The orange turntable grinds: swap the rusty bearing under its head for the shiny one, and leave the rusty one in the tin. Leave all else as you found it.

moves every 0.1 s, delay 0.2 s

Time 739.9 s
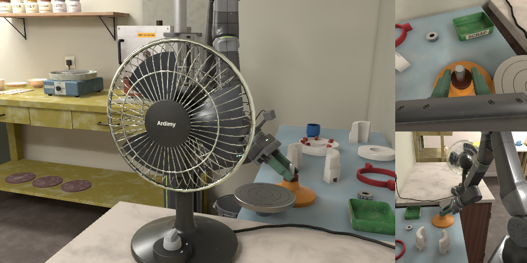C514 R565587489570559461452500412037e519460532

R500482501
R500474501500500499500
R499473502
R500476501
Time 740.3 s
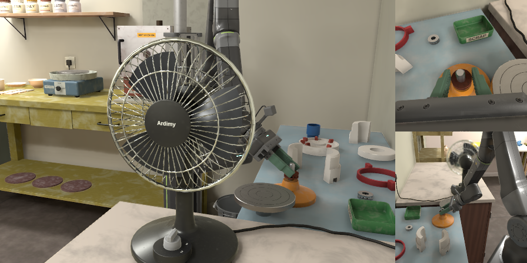C514 R565582489571559461452500412038e519457536

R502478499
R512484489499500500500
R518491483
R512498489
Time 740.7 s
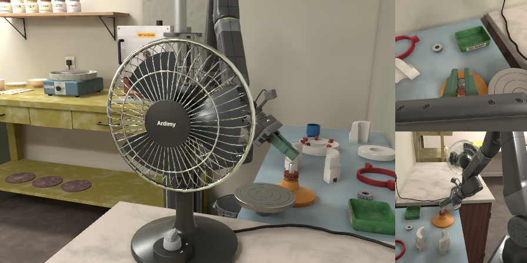C514 R566572488571559461452500413000e519450547

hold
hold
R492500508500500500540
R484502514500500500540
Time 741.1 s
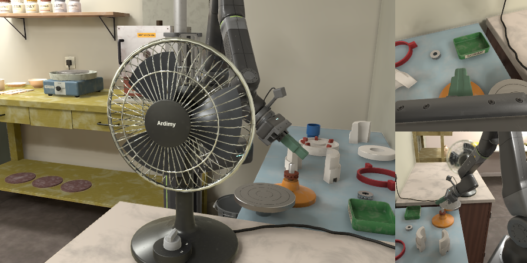C514 R570571484571559461452500412000e522451547

R480502517500500500540
R482502515500500500540
R489501510500500500540
R496500504500500500537
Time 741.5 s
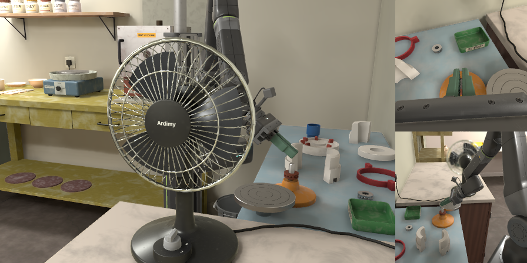C514 R565572488571559461452500413003e519450548

hold
hold
hold
hold
R504509499500500500487
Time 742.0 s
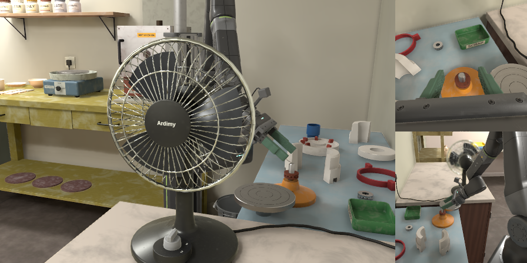C514 R562572491571559461452500412062e517449548

R508519497
R509523496
R507521497
R504518499
R501515500
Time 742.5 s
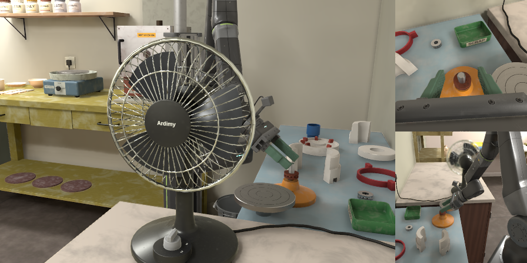C514 R564577490571559461452500412060e519454541

R500508501
R500502501
hold
R500499501499500500460
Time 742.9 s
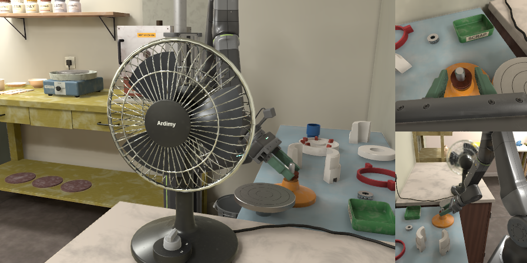C514 R565585489571559461452500412049e519459534

R500499501499500500460
R500499501500500500460
hold
R500499501500500500490
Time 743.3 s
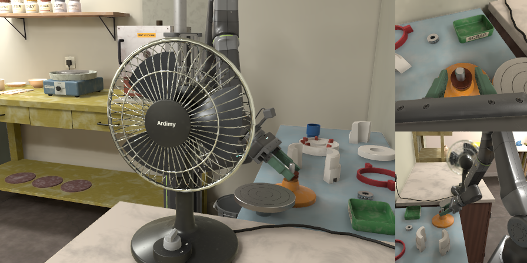C514 R565585489571559461452499412049e519459533

R500499501500500500490
R500498501500500500490
R500495501
R500491501
R500488501
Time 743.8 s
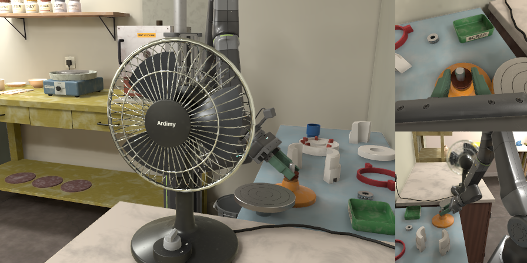C514 R565585489571559461452500412037e519459534

R500488501
hold
R499493501
hold
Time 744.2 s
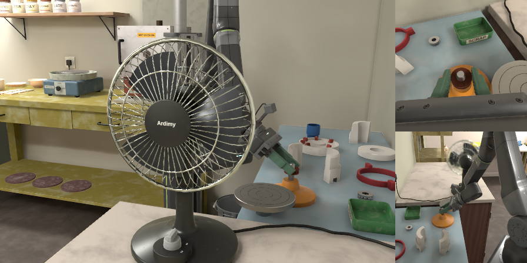C514 R565582489570559461452500412037e520456537

hold
R499493501
R499488501
R500484501
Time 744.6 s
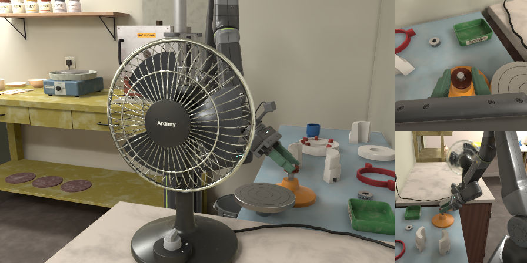C514 R565581489571559461452500412037e519455538

R500484501
R499485502
R499487502
hold
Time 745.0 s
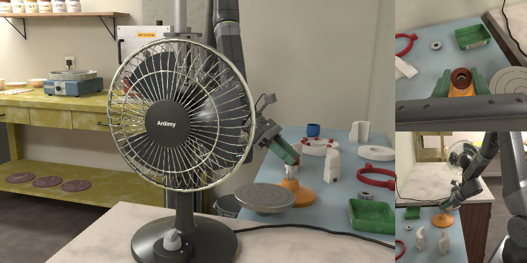C514 R565575489571559461452500412037e519452544

hold
R501501500
hold
R502500500
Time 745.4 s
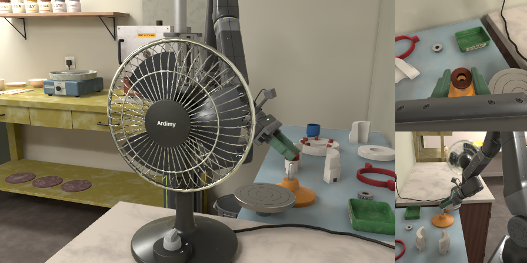C514 R565572489571559461452500412037e519450547

R509497494
R517496485499499499500
R526500477
R532505471499499500500
